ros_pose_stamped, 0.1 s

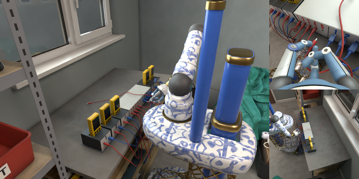R 293 -194 832, 57 59 -58, 19 -78 -60, 12, tips 0 -14 145, -18 -10 95, -4 6 144. Base. Camera -129 816 1501, 42 -78 -47, -89 -46 -4
pose: {position: {x: 0.2933, y: -0.1936, z: 0.8323}, orientation: {x: -0.888, y: 0.013, z: -0.314, w: 0.335}}
gripper: {position: 0.0118}
thumb: {thumb_x: 0.0000, thumb_y: -0.0138, thumb_z: 0.1451}
index: {index_x: -0.0180, index_y: -0.0102, index_z: 0.0952}
middle: {middle_x: -0.0039, middle_y: 0.0060, middle_z: 0.1444}
base: {forward: 0.0000, left: 0.0000, turn_left: 0.000}

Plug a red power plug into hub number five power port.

pose: {position: {x: 0.3027, y: -0.1815, z: 0.8204}, orientation: {x: -0.881, y: 0.042, z: -0.323, w: 0.342}}
gripper: {position: 0.0000}
thumb: {thumb_x: 0.0000, thumb_y: -0.0024, thumb_z: 0.1396}
index: {index_x: -0.0179, index_y: -0.0099, index_z: 0.0956}
middle: {middle_x: 0.0017, middle_y: -0.0120, middle_z: 0.1356}
